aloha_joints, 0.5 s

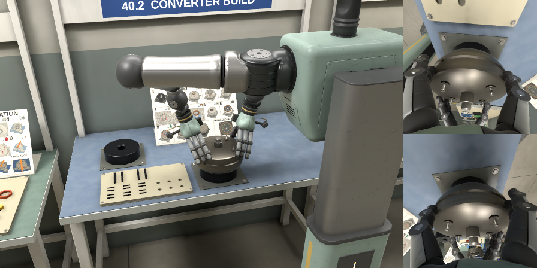R joints 86 -4 -107 94 -56 -6 8, 393 186 110, -2 31 -95, -100 4 4, 126, tips 0 -74 143, 23 78 145, 0 74 145, -23 89 140. L joints 97 76 -121 113 -59 10 -56, 398 339 110, -6 -33 -94, 100 -4 -5, 126, tips 0 75 143, 23 -82 144, 0 -73 145, -23 -86 141. Torso joints 842. Base. Camera -803 591 827, 86 -19 -47, -22 -97 -2
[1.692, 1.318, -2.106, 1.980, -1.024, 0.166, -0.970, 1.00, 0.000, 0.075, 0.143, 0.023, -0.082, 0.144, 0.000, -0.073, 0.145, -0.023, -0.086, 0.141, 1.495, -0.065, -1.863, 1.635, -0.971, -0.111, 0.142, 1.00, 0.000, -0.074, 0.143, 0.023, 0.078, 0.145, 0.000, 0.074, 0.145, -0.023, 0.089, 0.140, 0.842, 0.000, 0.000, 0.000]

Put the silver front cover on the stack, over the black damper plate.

[1.679, 1.305, -2.104, 1.983, -1.000, 0.173, -0.972, 0.92, 0.000, 0.049, 0.148, 0.023, -0.081, 0.144, 0.000, -0.040, 0.151, -0.023, -0.081, 0.144, 1.487, -0.082, -1.859, 1.610, -0.949, -0.112, 0.134, 0.91, 0.000, -0.050, 0.148, 0.023, 0.077, 0.145, 0.000, 0.040, 0.151, -0.023, 0.085, 0.142, 0.842, 0.000, 0.000, 0.000]
